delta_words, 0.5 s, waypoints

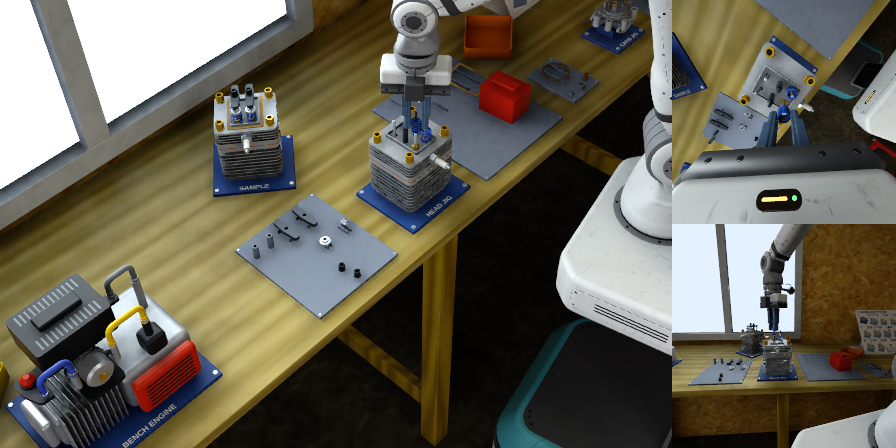R 71 1055 1184, 0 100 0, 99 0 -13, 18. Base. Camera 1247, -4 74 67, 100 6 0

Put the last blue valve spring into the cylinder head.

R left 1 down 14 near 2 close 5 B500500500
